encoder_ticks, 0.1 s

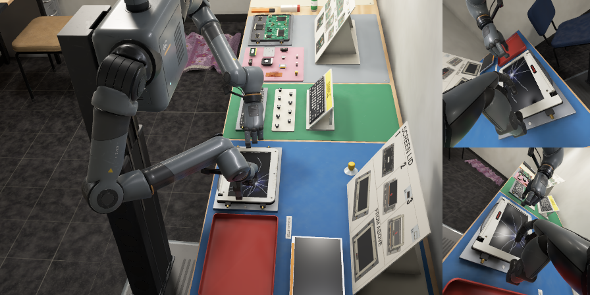R joints -17 31 -36 125 41 -64 -47, 309 -77 869, 1 0 -100, 16 99 1, 23, tips 17 19 107, 26 74 109, 6 44 75, -13 40 67. L joints -5 68 -49 129 55 -36 -33, 298 163 866, -1 0 -100, -22 98 0, 23, tips 17 -19 108, 26 -73 109, 6 -44 75, -13 -40 66. Torso joints 813. Base. Camera 545 -1215 1999, -19 75 -63, 98 18 -8
1857,2404,1642,3469,2509,1314,1519,23,17,19,107,26,74,109,6,44,75,-13,40,67,1987,2820,1486,3513,2679,1641,1674,23,17,-19,108,26,-73,109,6,-44,75,-13,-40,66,813,0,0,2048

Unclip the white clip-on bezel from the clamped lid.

1871,2394,1626,3412,2514,1348,1492,23,17,18,108,26,73,109,6,44,75,-13,40,67,1990,2797,1469,3465,2684,1663,1649,23,17,-19,108,26,-74,109,6,-44,75,-13,-41,67,813,0,0,2048
